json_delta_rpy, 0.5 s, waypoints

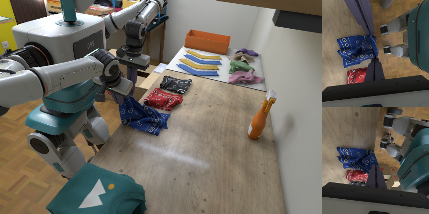R 301 -75 990, -10 51 -86, -99 5 15, 3. L 305 34 986, -6 1 -100, -100 5 6, 2. Base. Camera 616 -699 1466, -18 79 -58, 96 28 9

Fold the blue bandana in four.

{"right": {"position": {"x": 19.7, "y": -1.7, "z": 29.8}, "rotation": {"roll": -0.8, "pitch": -2.6, "yaw": 0.0}}, "left": {"position": {"x": 20.3, "y": -0.2, "z": 28.7}, "rotation": {"roll": 1.3, "pitch": -1.3, "yaw": 0.0}, "grip": 0.01}}
